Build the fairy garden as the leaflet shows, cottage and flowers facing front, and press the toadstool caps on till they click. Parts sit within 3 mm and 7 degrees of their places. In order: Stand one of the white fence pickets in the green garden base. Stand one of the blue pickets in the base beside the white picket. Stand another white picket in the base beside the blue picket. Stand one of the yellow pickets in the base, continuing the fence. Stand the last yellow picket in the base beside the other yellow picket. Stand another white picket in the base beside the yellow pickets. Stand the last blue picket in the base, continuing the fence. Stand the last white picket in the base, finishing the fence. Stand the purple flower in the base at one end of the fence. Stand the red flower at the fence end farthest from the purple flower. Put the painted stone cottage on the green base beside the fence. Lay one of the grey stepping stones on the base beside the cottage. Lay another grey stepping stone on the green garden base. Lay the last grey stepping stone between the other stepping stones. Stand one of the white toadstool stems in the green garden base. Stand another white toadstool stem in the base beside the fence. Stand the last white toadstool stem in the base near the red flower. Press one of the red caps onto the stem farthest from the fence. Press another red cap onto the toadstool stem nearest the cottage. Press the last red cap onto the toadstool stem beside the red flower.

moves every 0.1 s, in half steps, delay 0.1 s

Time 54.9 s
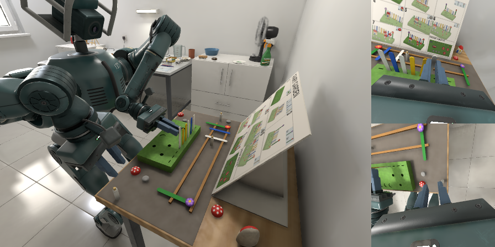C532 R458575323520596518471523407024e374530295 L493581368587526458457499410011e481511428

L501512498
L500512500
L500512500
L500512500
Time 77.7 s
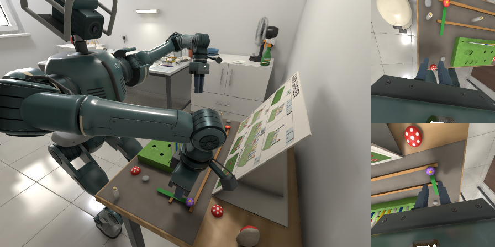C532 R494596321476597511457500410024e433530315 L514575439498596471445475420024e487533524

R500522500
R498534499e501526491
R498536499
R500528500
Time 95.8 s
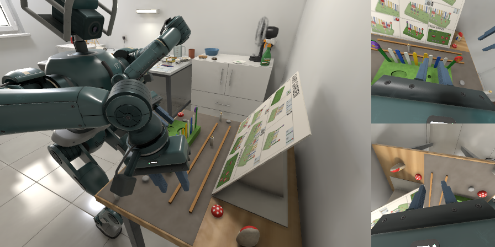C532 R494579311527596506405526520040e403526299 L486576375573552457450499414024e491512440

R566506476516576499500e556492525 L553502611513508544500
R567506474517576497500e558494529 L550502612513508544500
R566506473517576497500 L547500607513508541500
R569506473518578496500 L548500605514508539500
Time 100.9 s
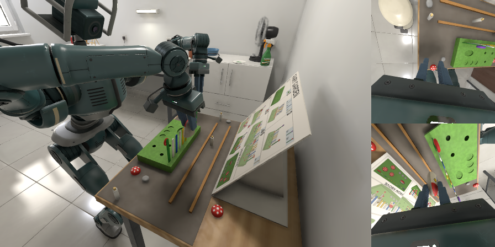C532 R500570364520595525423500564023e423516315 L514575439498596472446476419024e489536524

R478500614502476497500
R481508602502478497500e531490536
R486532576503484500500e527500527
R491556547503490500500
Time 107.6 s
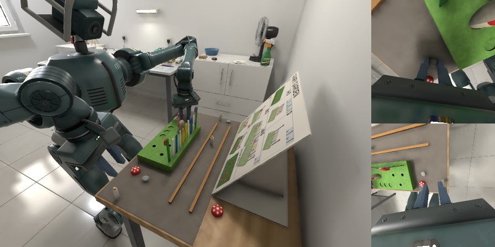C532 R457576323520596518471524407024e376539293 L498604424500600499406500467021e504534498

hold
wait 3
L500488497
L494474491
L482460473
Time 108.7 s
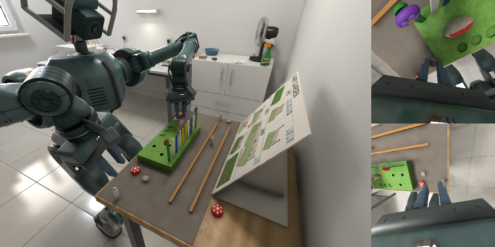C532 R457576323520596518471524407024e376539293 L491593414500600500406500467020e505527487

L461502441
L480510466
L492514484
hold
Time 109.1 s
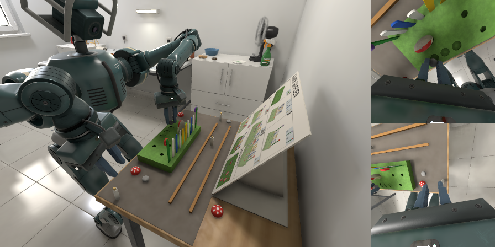C532 R457576323520596518471524407024e376539293 L483592400500600500406500467020e505524471

hold
hold
hold
L500506500
L500510500
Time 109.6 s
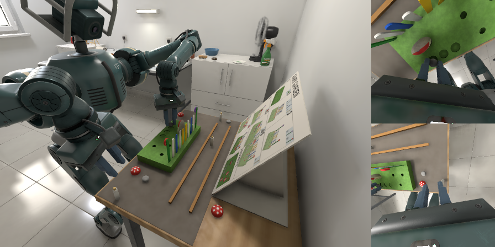C532 R457576323520596518471524407024e376539293 L483593400500600500406500467020e505524471

L500512500
L500512500
L499512502
L500508500
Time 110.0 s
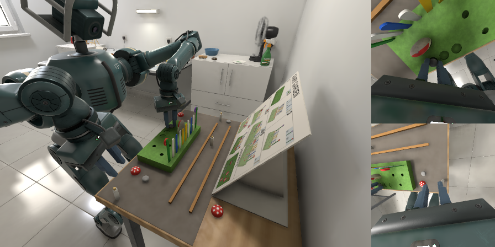C532 R457576323520596518471524407024e376539293 L483596400500600500406500467020e506526470

L500504500
L500502500
L500502500500500500510
L500502500500500500507
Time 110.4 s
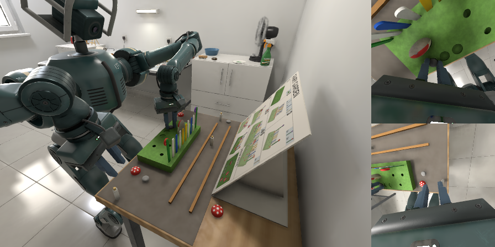C532 R457576323520596518471524407024e376539293 L483597400500600500406500467020e506526470

hold
hold
hold
hold
R505508506497492500508 L502492504500498500500
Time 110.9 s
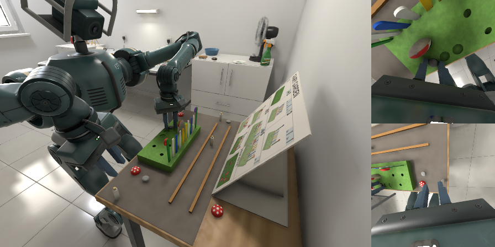C532 R457576323520596518471524407024e376539293 L483597400500600500406500467027e506526470

R510516514493482503500 L505484506500496500497
R518530527487468505500 L516474519497490500500
R525544537481456509500e567480503 L529466535492484501500
R532554548476446513500e587476508 L544464556488474504500
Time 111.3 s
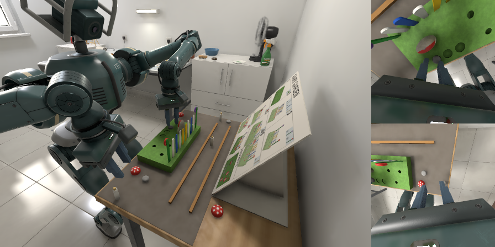C532 R460581327515598514487516402032e381538293 L485593403500600498408499462024e506525473

R535558552476442513500e600484515 L556464569485466504500
R529556545482448512500e589494517 L562464576487464505500
R523546533487462511500 L560464574487464505500
R514534518493476507500 L562464576485464507500
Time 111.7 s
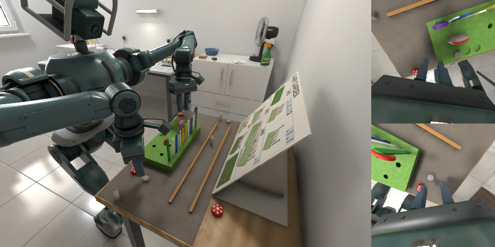C532 R467592337502600502526502403032e400535296 L497585418498599487420491441024e502527497

R507520507496488502500 L562464578484464508500
R500508503 L558466573487466508500e456526579
L550470560490470507500
R500500500 L536480543494478505500
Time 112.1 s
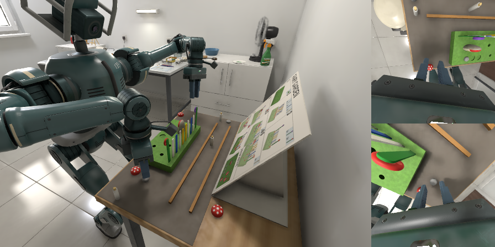C532 R468596339500600500534500406032e406535297 L510577434498597475439479424024e493534518

L523488526495488504500
L511494513499494502500
hold
hold
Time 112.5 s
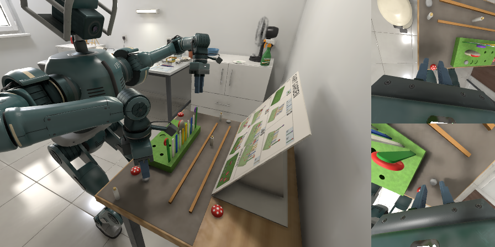C532 R468596339500600500533500406032e406535297 L514575439498596472446475420024e489537524

hold
hold
R498510499
R498520499
R497530498
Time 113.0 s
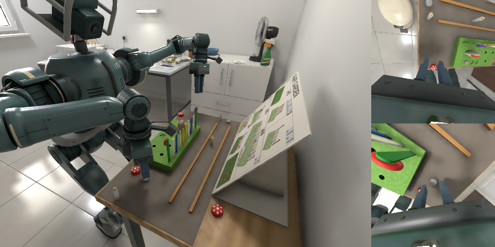C532 R468597339500600500533500406032e406536297 L514575439498596472446476420024e489537523

R497532498
R498528499
R500518500
hold
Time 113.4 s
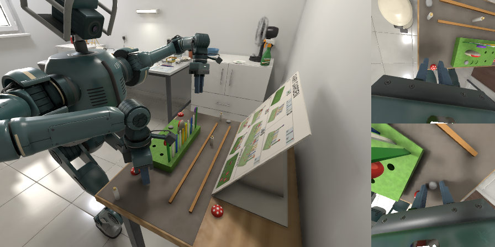C532 R467603339500600500533500406032e406539297 L514575439498596472446476420024e489537523

hold
R500500500500500500468
hold
hold
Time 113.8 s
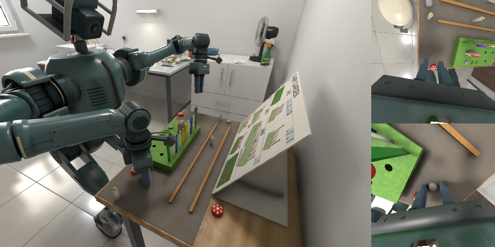C532 R467604339500600500533500406027e407539297 L514575439498596472446476420024e489537523

hold
hold
hold
R500488500
R500474503
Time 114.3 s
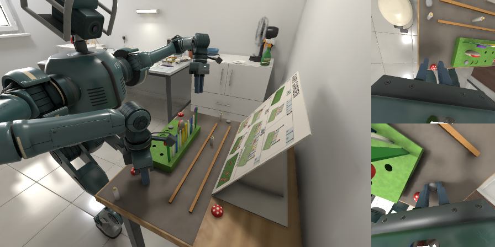C532 R467604339500600500533500406020e407539297 L514575439498596472446476420024e489537523

R504458515
R508448533e520468514
R513448561e539460525
R518454589
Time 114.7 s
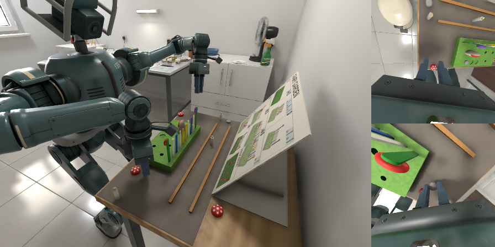C532 R468596342500600500533500406020e408535298 L514575439498596472446476420024e489537523

R521468608
R523482617
R523498617e581480562
R521508608e574486565
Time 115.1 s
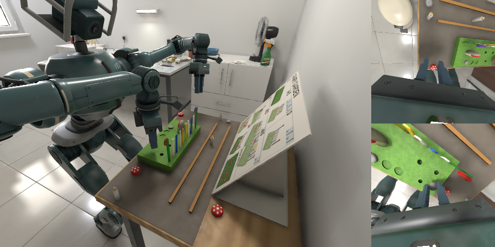C532 R472589364500600499533499406020e424528308 L514575439498596472446476420024e489537523

R517518586e559496554
R513522561e543504540
R506522533e524506522
R502516514
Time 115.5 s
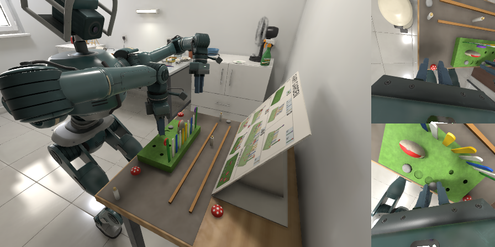C532 R476592383500600499533499406020e437527321 L514575439498596472446476420024e489537523

hold
R501502498
hold
hold
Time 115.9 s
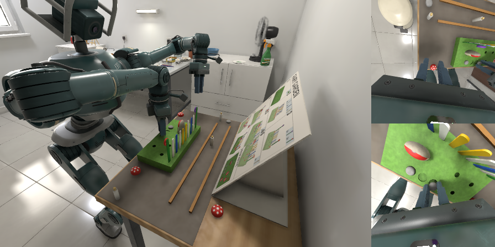C532 R476594385500600500533500406020e438527322 L514575439498596472446476420024e489537523

R500500500
R500504500
R500510500
R500512500
R500512500
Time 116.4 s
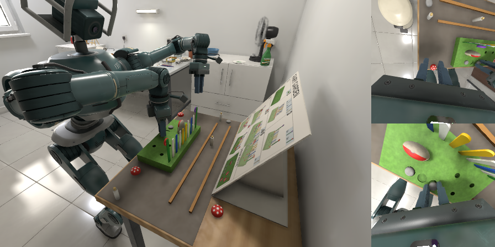C532 R476595385500600500533500406020e438528322 L514575439498596472446476420024e489537523

R500510500
R500508500
R500506500
R500504500
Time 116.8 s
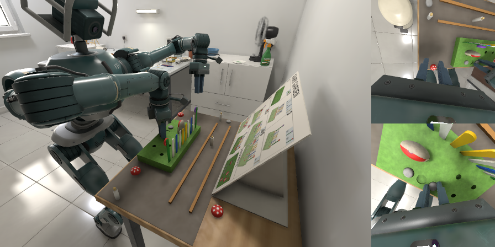C532 R476597385500600500533500406020e439529322 L514575439498596472446476420024e489537523

R500502500500500500510
R500500500500500500507
R500500500
hold
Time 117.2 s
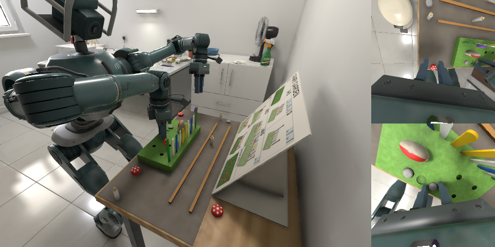C532 R476598385500600500533500406027e439529322 L514575439498596472446476420024e489537523

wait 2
R500494497 L511504495502492501508
R497484490500502500497 L523512489505484503500
R491476474502508497500 L545524475510468507500
R485470455505514496500 L566534466516452509500e540476437
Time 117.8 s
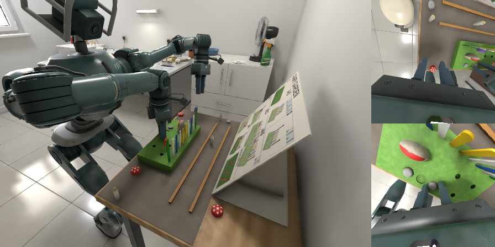C532 R476596384500600500533500406025e438529321 L516576438498596474451476416032e490536521

R478468428509522494500 L578540460519444508500e544472421
R472468409510528493500 L579542458519442508500e541478414
R469470402509530491500 L580542456518440506500e539486407
R470472405509530494500 L579542458518440503500e536494405
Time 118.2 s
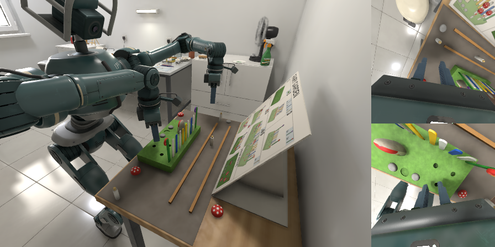C532 R472589370505600505518504402024e423528308 L532584430499599486488485402032e500531506

R467472401511532495500 L571542462516446502500e529504410
R467470398512532494500 L558538470513458499500e520506423
R468468394512532494500 L537530482508472499500e512506449
R468468396512530494500 L516518492504486498500e505506479
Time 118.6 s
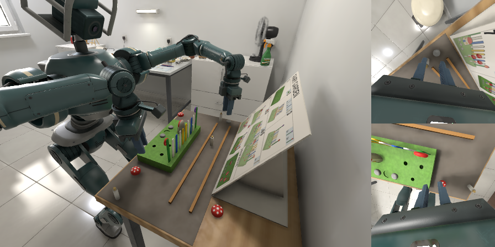C532 R465583348512599511495512401024e399532296 L547593422499600497527498404032e506531486

R470472408511528495500 L507508497
R474478423510524497500
R483484444508516499500 L500500500
R490490466506510499500
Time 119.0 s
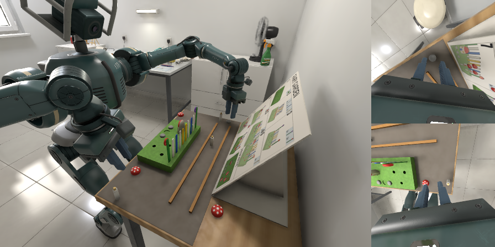C532 R459577328519597517475521406024e379538293 L549595421500600499533499406032e507532483

R494496484
R499498494
hold
hold
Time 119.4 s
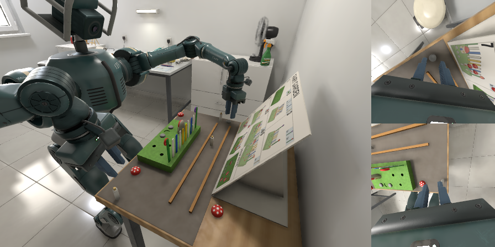C532 R457576323520596519471524407024e376539293 L549596421500600499533499406032e507532483

L500510500
L498522499
L497532500
L499532502
